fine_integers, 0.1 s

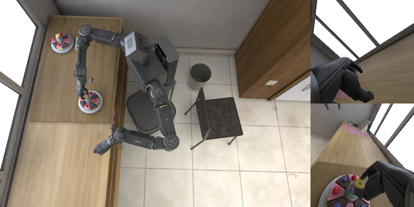R 488 -90 942, -13 22 -97, 87 49 0, 13, tips 13 22 104, 13 57 105, 6 38 53, -8 36 47, -18 35 43. L 542 330 1045, 38 2 -93, -92 -5 -38, 36, tips 12 -5 105, 12 -72 105, 5 -36 62, -8 -33 55, -18 -33 50. Base. Camera 359 643 2434, -18 -28 -94, -88 48 2
48763,-8975,94216,-14607,-25115,-1882,1295,1261,2158,10411,1267,5664,10499,578,3761,5280,-830,3586,4675,-1834,3543,4298,54171,33001,104525,-20594,19513,-3847,3631,1227,-536,10454,1218,-7222,10524,533,-3631,6217,-841,-3331,5524,-1799,-3255,5048,0,0,0

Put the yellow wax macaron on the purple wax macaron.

48773,-8905,93472,-14607,-25114,-1891,0,1311,2708,10311,1317,5064,10399,580,3767,5278,-841,3561,4695,-1807,3543,4298,54189,33003,104517,-20590,19512,-3838,3632,1228,-546,10456,1203,-7234,10518,534,-3689,6152,-844,-3334,5521,-1779,-3249,5053,3,2,1
